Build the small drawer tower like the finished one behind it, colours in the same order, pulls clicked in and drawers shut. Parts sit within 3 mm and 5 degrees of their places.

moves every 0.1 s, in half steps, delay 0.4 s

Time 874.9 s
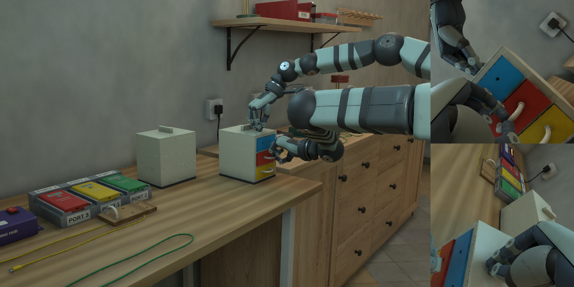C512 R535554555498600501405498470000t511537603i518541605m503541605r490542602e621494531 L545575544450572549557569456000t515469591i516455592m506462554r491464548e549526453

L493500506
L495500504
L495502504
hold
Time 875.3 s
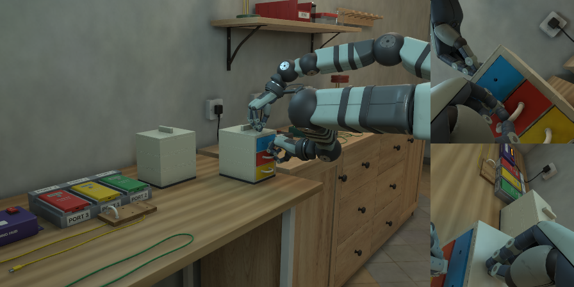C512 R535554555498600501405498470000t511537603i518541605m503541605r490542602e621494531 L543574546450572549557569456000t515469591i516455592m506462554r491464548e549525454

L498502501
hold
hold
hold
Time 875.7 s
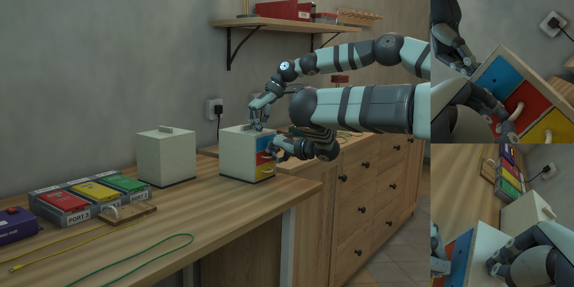C512 R535554555498600501405498470000t511537603i518541605m503541605r490542602e621494531 L543575547450572549557569456000t515469591i516456592m506462554r491464548e550525454

L498500501
hold
Lt501494497i500504498
Lt502488493i502510494m500501501r500500501
L496502501t503482488i503515489
L494502502t503480486i504517487m500500499r501500500
L495500504r500500499
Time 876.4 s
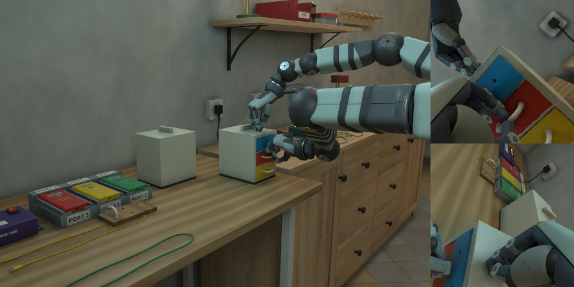C512 R535554555498600501405498470000t511537603i518541605m503541605r490542602e621494531 L543575546450572549557569456000t515469591i516456592m506462554r491464548e550525454

L493500506i504517487
L491500507t503481487m500500499r500499499
L491502505
R503536497 L491502505
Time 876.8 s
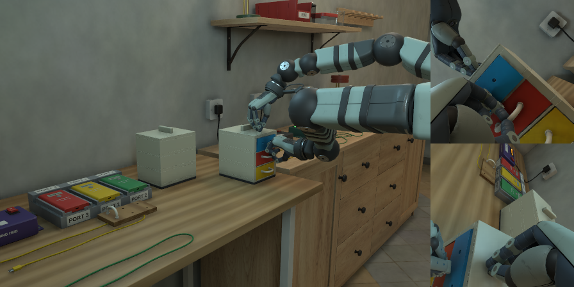C512 R535554555498600501405498470000t511537603i518541605m503541605r490542602e621494531 L542575546450572549557569456000t515468590i516456592m506463554r492464549e550525454

L490500507
hold
hold
hold
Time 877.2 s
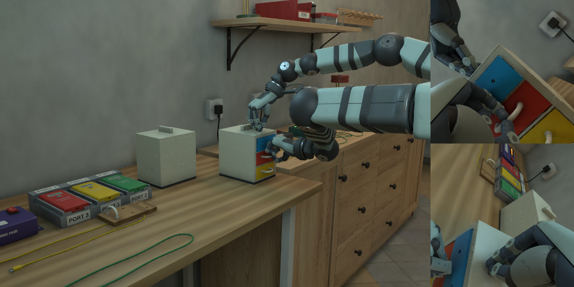C512 R535554555498600501405498470000t511537603i518541605m503541605r490542602e621494531 L542575547451572549557569456000t515469590i516456592m506463553r492464547e550525455

R503538497 L494500502t502487493i502510493
L498500499t500498499i500502499
Lt500501500i500499500
R503536497
R503526497 L499502498t500501500i500499500
R503510497 L501500498i500498500
R501480498 L508488492t500504500i499496500
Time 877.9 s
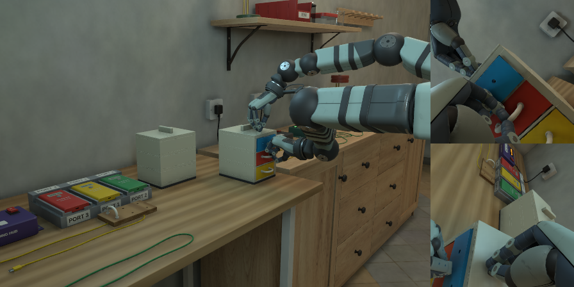C512 R535554555498600501405498470000t511537603i518541605m503541605r490542602e621494531 L542574547450572549557569456000t515470590i516457592m506463553r492464547e550525455

R501448498 L516476483t500506500i499492500m500501504r500501503
R501434498 L529466469m500501506r500502505
R504448493 L539456462t500501500m500501506r500502506
R504474493 L531438469t500499500m500500505
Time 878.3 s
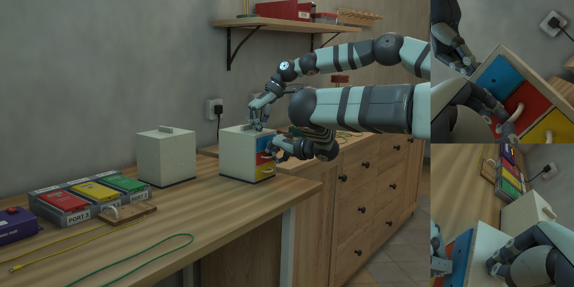C512 R535554555499600500405499470000t511537603i518541605m503541605r490542602e621494531 L542575547450572549557569456000t515471590i516455592m506463553r492464547e550525454

L516422483t500498500r500501503
L504414493m500499502
L501420496
Rt502501499i499498499m501499499 L501438498
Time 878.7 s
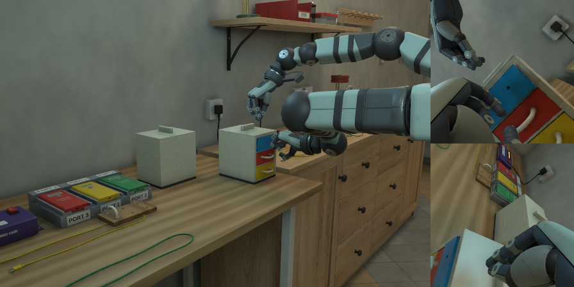C512 R535544555500600500405500470000t511538603i518541605m503541605r490542602e622489529 L547568542451572549557569456008t515476590i515448592m506464558r492466552e546526451

Rm501499500 L501460496
Ri500498499 L501482498
Rt501502499 L501494498
Lm500500501
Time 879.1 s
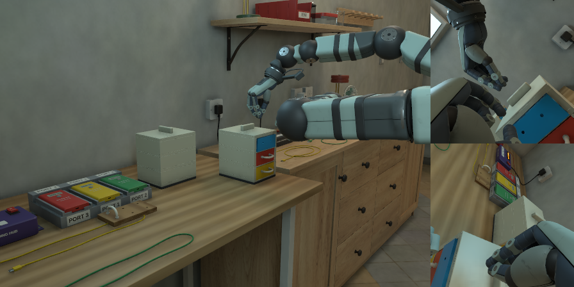C512 R535543555500600500405500470000t511538603i518541605m503541605r490542602e622489529 L549552540451572548557569455006t515475590i515447592m506463562r492467555e543529447

Ri500498500m500499499
hold
hold
B502501500
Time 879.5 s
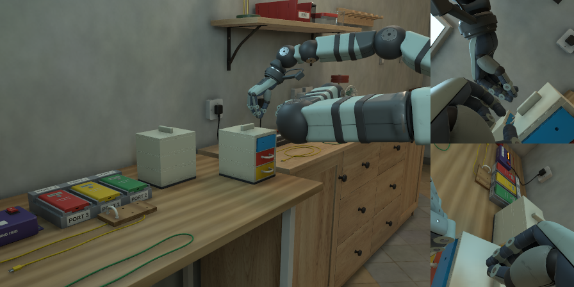C512 R535543555500600500405500470000t511536603i518542605m504542606r490542602e622489529 L549547540450572548557569456006t515475590i515447592m506463562r492467555e543530447

B509505500
B518510500
B528516500
B536521501
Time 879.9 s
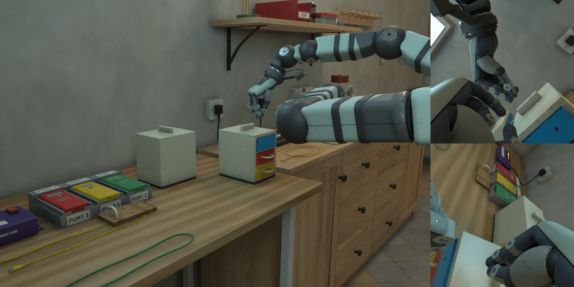C512 R535543555500600500405500470000t511536603i518542605m503542605r490542602e622489529 L549547540450572548557569456006t515474590i515447592m506463563r492467555e543530447

L495500497502500499500 B543525501
B546527501
B549528501
B549529501
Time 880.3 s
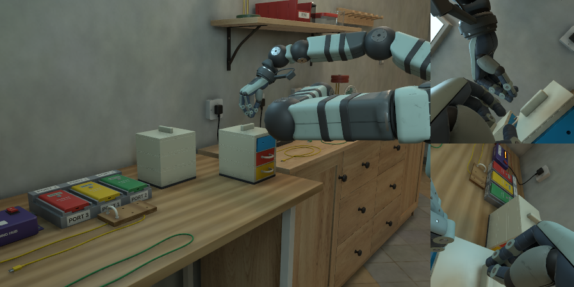C512 R526543557499600500405499470000t511536603i518542605m503542605r490542602e615490530 L541547542450572548557569456006t515474590i515447592m506463563r492467555e536529449

B548528501
B544526501
B539522501
B532518500
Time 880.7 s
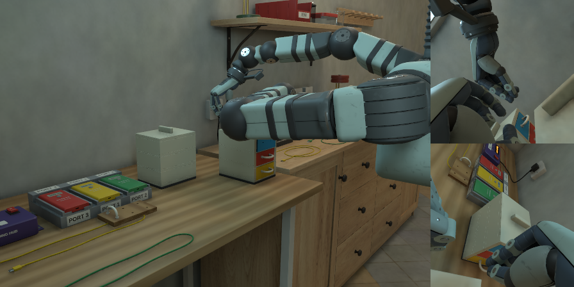C512 R503543561500600500405500469000t511536603i518542605m503542605r490542602e593489534 L517547546450572549557569456006t515474590i515447592m506463563r492467555e515529452

B523513500
B513508500
hold
hold
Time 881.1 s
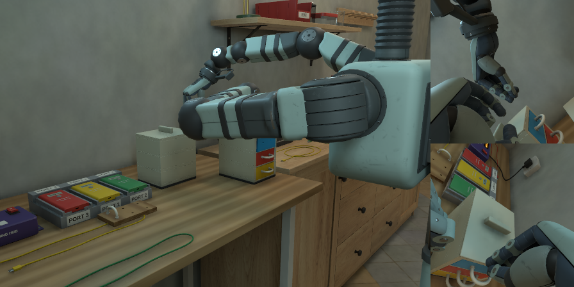C512 R481544564500600500405500469000t511536603i518542605m503542605r490542602e572489539 L496547549450572549558569456006t515474590i515447592m506463563r492467555e493529456

hold
hold
L496502501
hold
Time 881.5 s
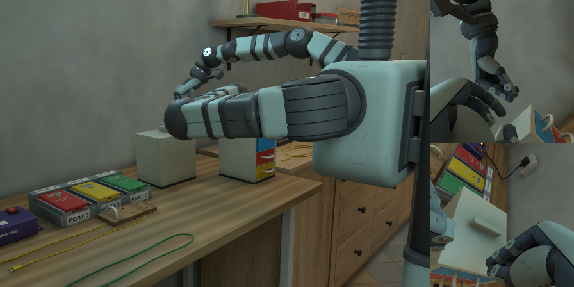C512 R476543565500600500405500469000t511536603i518542605m503542605r490542602e565488540 L491547550450572549557569456006t515474590i515447592m506463563r492467555e486529458

hold
hold
hold
hold
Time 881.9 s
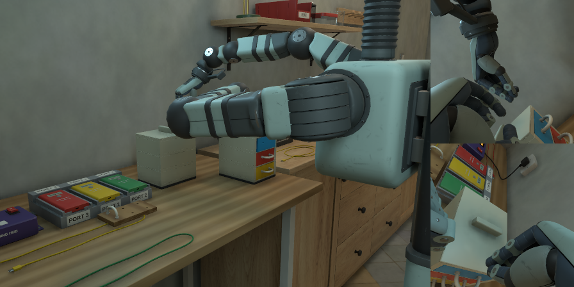C512 R477543565500600500405500469000t511536603i518542605m503542605r490542602e564489540 L491547551450572549557569456006t515474590i515447592m506463563r492467555e486529458

L493500490495506497500
L483500478490514492500
L468502459482524486500
L455504444474534482500
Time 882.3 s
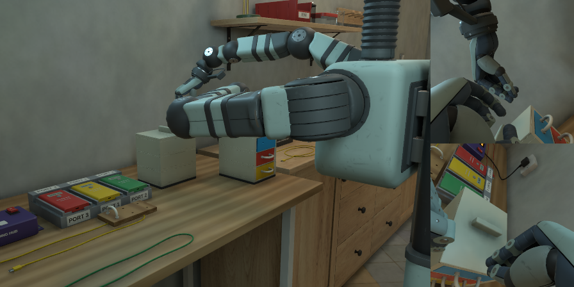C512 R477543565500600500405500469000t511536603i518542605m503542605r490542602e564489540 L492547550450572549557569456006t515474590i515447592m506463563r492467555e486529458

L446508432469542479500
L443510429467544478500
L445512428463544479500
L448514431460544482500e466456430
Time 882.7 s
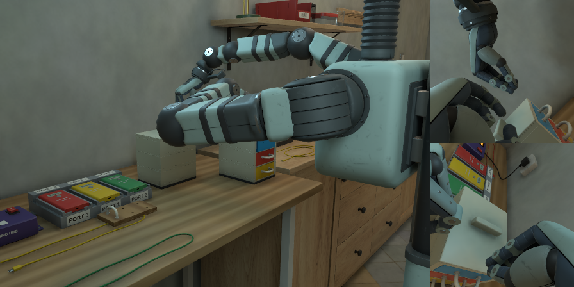C512 R477543565500600500405500469000t511536603i518542605m503542605r490542602e564489540 L487548545461579547556561443006t515474590i515447592m506463563r492467555e482532451

L448520431459546486500e476452444
L450522431459546488500e485450461
L452526430458546491500e491444475
L452528432459544495500e496434493
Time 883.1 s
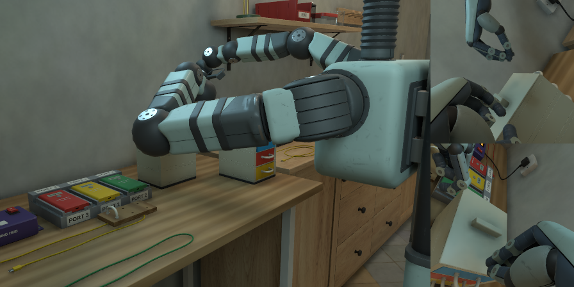C512 R477543565500600500405500469000t511536603i518542605m503542605r490542602e564489540 L476551530487593533540536416006t515474590i515447592m506463563r492467555e473532433

L452530432458544499500e502430508
L454530432459546501500e510428528
L454534432458546505500e518432541
L454534432459544509500e524436549
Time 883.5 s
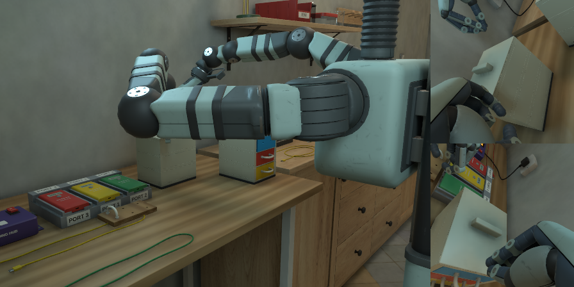C512 R477543565500600500405500469000t511536603i518542605m503542605r490542602e564489540 L465557515500600506512506401006t515474590i515447592m506463563r492467555e469521424

L456532429460544513500e528446555
L456532429461544515500e529456554
L455534427462544519500e527466546
L455536427464544520500e521480540
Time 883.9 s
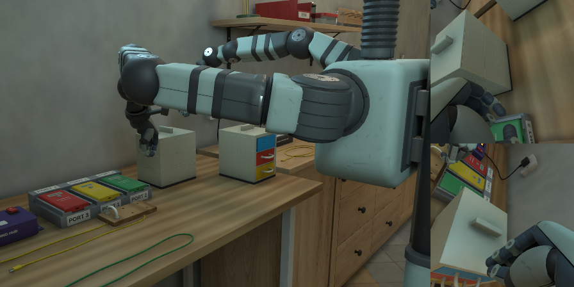C512 R477543565500600500405500469000t511536603i518542605m503542605r490542602e564489540 L454564500495597477481476405006t515474590i515447592m506463563r492467555e471507427

L460540430466542520500
L467544441472536518500
L482546464482522511500
L495542483
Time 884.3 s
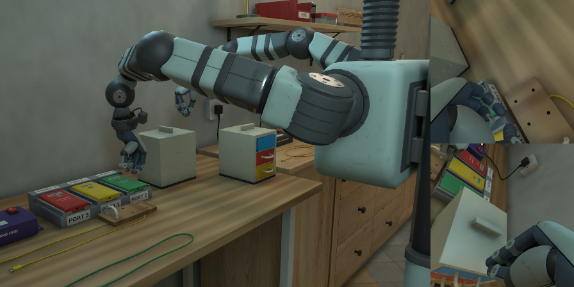C512 R477543565500600500405500469000t511536603i518542605m503542605r490542602e564489540 L444570485473586456458449425006t515474590i515447592m506463563r492467555e476497436

Rt501502499 L503526495
hold
hold
hold
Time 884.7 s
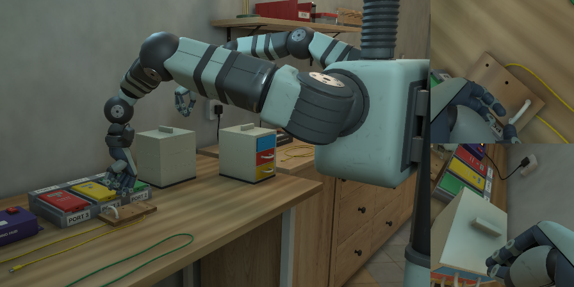C512 R477543565500600500405500469000t511536603i518542605m503542605r490542602e564489540 L437579475456575450450433445006t515474590i515447592m506463563r492467555e477497440

hold
L502498499
L502502499
L504508499
L503514497501500502500
L501520498
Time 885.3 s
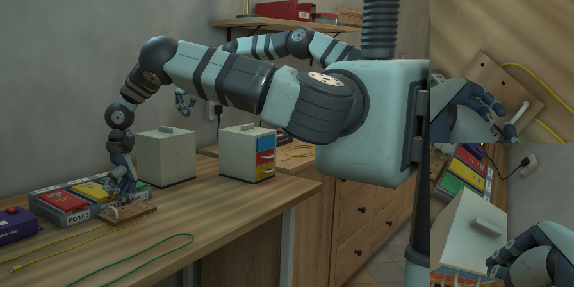C512 R477543565500600500405500469000t511536603i518542605m503542605r490542602e564489540 L437581475456574450450433445006t515474590i515447592m506463563r492467555e477499440

L500522494
L498518492
L498512492
L498506494
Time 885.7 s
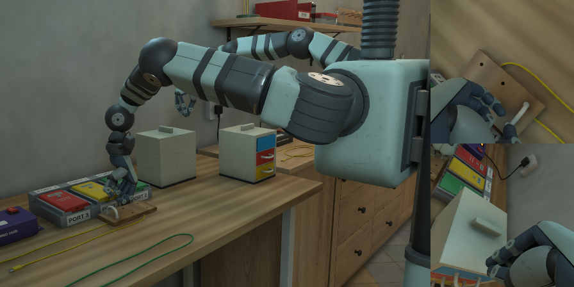C512 R477543565500600500405500469000t511536603i518542605m503542605r490542602e564489540 L437583475455574450450433445006t515474590i515447592m506463563r492467555e476500440

L500502494
L501500496
hold
Lt500499500i500502500
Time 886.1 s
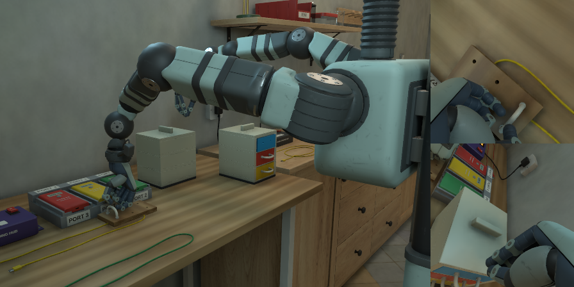C512 R477543565500600500405500469000t511536603i518542605m503542605r490542602e564489540 L436587474455574450450433445006t515474590i515447592m506463563r492467555e476502440

Lt500496500i501505500
hold
Lt500496500i501505500
Li500505500
Lt500498500i500505500
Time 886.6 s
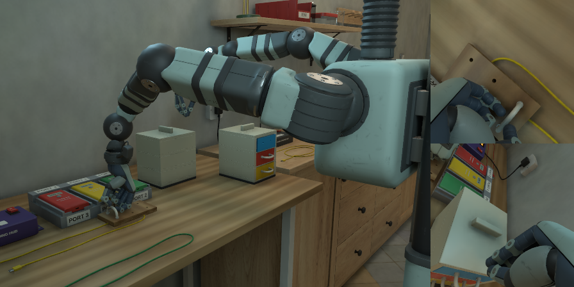C512 R477543565500600500405500469000t511536603i518542605m503542605r490542602e564489540 L436587473455574450450433445006t515474590i515448592m506463563r492467555e475502439

Lt500501500i500501500
Lt500499498i500502498m500500499
Lt500496497i500503497m500500497r500500498
L502496499t500496498
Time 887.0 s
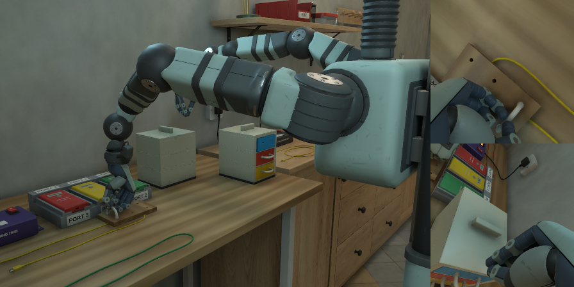C512 R477543565500600500405500469000t511536603i518542605m503542605r490542602e564489540 L436587474455574450450433445000t515470591i516454592m506463563r492467555e476502439

L502490499t500496499m500500497r500500497
L502480499i501503499m500500497
L503468497r500500498
L503446497i501504498m500500497r500500498
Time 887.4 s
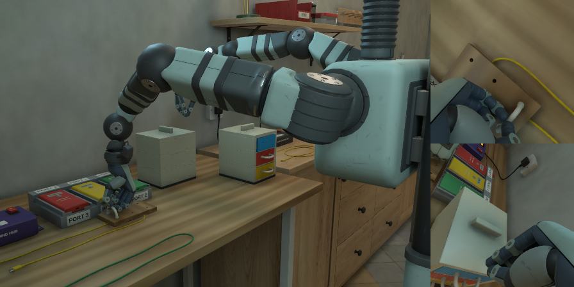C512 R477543565500600500405500469000t511536603i518542605m503542605r490542602e564489540 L436587474455574450450433445000t515470590i516456591m506463561r492467555e476502439

L503432497r500500498
L504438499
L504458499m500500498r500499499
L502478499
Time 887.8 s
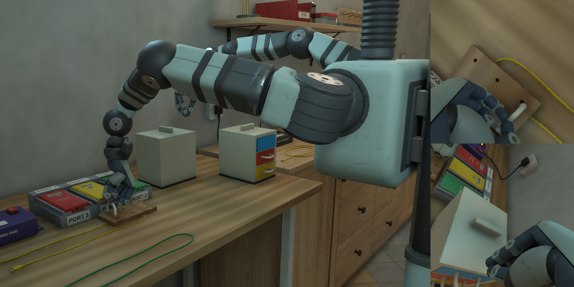C512 R477543565500600500405500469000t511536603i518542605m503542605r490542602e564489540 L436584474455574450450433445000t514469590i516455592m506463558r492466552e476500439

hold
Lr500499499
hold
hold
